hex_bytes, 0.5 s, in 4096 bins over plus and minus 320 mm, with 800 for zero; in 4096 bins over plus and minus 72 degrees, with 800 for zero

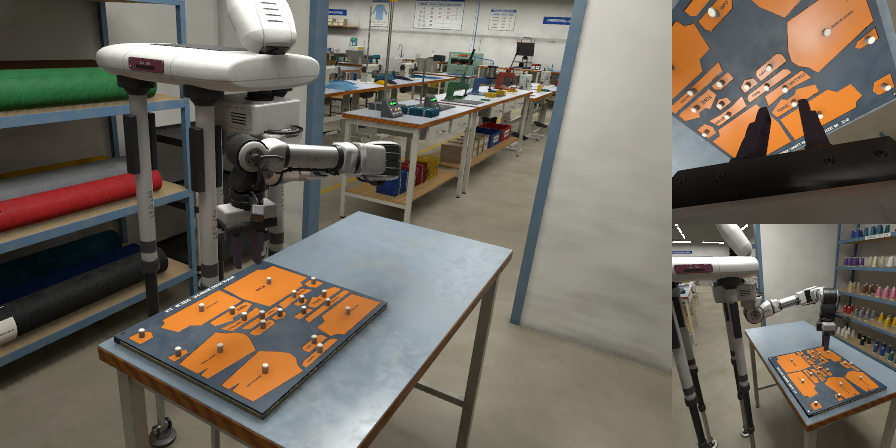R -157 450 958, 0 100 1, -82 0 -58, 34. Base. Camera 622, 2 35 94, 100 -6 0

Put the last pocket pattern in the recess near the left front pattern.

done
